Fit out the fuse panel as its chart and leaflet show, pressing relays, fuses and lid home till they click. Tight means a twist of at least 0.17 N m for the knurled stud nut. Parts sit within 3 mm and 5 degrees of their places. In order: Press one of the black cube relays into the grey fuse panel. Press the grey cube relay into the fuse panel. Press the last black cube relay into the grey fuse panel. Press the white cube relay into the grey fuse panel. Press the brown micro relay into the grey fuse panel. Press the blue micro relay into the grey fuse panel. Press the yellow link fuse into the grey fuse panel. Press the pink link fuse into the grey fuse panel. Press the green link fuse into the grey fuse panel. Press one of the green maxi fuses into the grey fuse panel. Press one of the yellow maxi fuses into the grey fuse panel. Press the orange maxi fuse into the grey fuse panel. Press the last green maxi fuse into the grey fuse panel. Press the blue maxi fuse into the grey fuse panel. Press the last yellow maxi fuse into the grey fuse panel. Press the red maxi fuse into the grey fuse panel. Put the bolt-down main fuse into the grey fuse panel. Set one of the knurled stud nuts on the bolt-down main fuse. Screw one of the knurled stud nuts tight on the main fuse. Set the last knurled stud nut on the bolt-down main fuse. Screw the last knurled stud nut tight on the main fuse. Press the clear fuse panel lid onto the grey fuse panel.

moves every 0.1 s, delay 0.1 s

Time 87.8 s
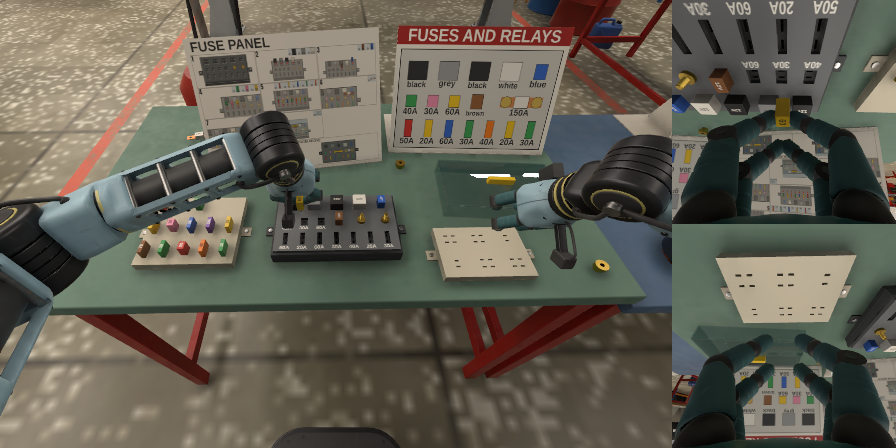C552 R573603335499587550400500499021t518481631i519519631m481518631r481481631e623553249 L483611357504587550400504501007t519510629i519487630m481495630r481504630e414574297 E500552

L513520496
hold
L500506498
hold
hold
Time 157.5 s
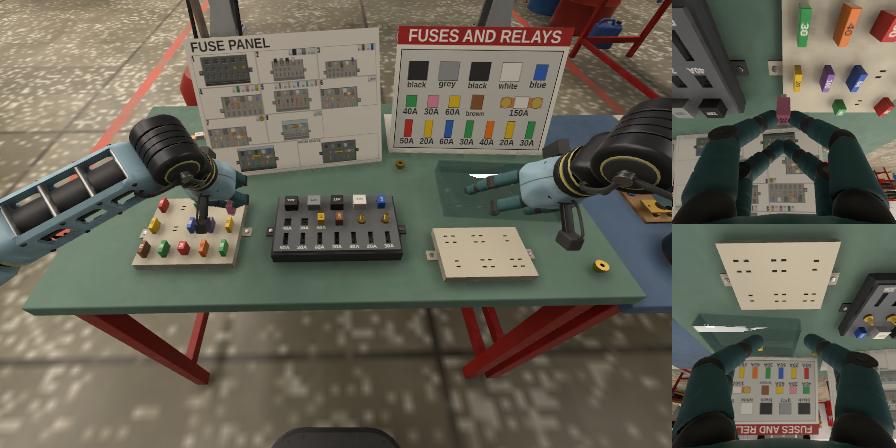C552 R571595337499587550400500498041t518471631i519529631m481566631r481434631e623557253 L450609355500587550400500499007t518511630i519488630m481495630r481504630e391573281 E500552

L571500500500501499500
L569501500
L564505500
L551511500
L531518499
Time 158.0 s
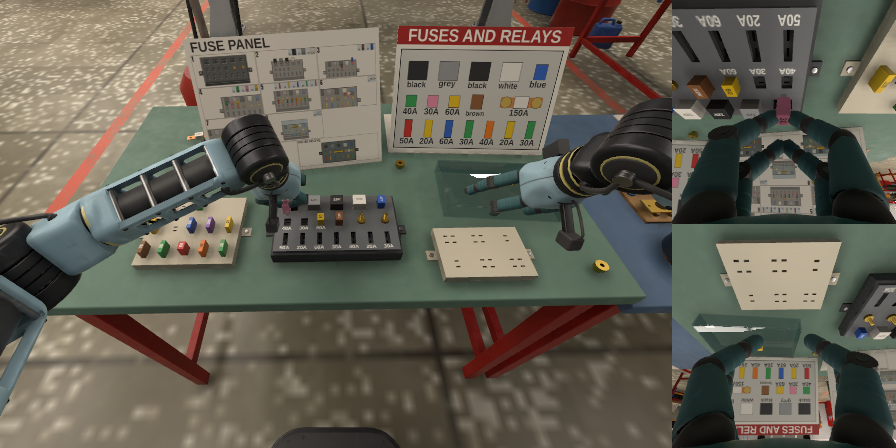C552 R571595337499587550400500498041t518471631i519529631m481566631r481434631e622557253 L476611356500587549400500500007t518511630i519488630m481495630r481504630e409577293 E500552

L515518499
L504513498
hold
L499502499
hold
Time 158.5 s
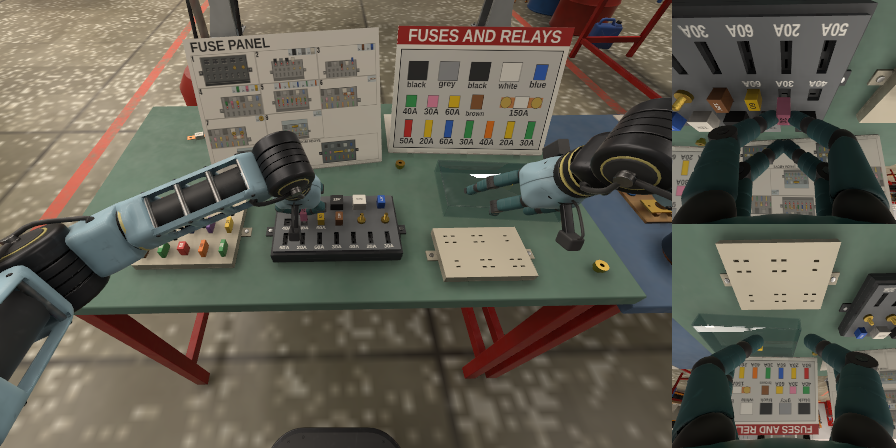C552 R571595337499587550400500498041t518471631i519529631m481566631r481434631e622557253 L480616356501587549400501500007t518511630i519488630m481495630r481504630e413580294 E500552

L499500499500501500500
hold
hold
L499501499501500500500
L498503499
L498505499
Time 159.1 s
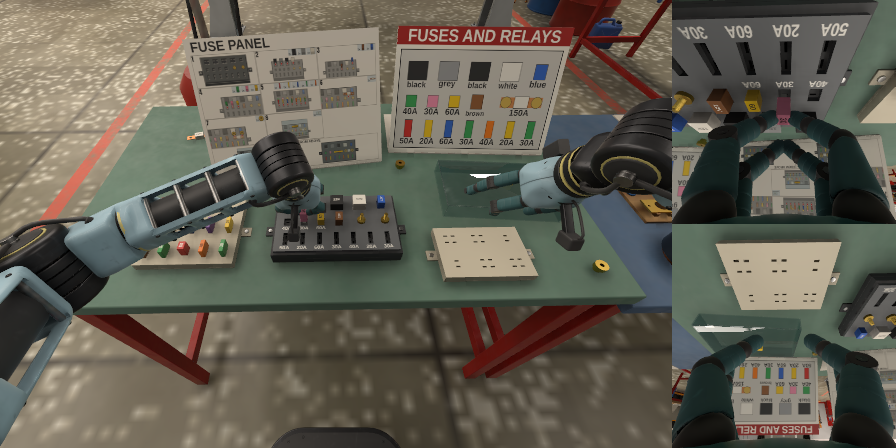C552 R571595337499587550400500498041t518471631i519529631m481566631r481434631e622557253 L480616356501587550400501501007t518511630i519488630m481495630r481504630e412580293 E500552

L499506499
L499508499t500474485i500540470
L499509499
L499507499
hold
